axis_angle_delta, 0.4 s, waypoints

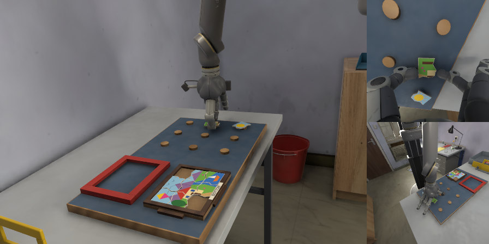R 620 -55 795, 2 -4 -100, 44 -89 5, 42, tips 0 -33 158, 30 122 159, 0 31 160, -30 124 157. Base. Camera 37 768 1182, 62 -70 -35, -77 -63 -9

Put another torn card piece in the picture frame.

position: 0.0 0.0 -0.1; rotation: 0.17 -0.94 0.29 0.1; gripper: 3.4; thumb: 0.0 0.3 -0.1; index: 0.0 0.2 -0.2; middle: 0.0 -0.3 -0.1; ring: 0.0 -0.1 0.0
base: 0.0 0.0 0.0
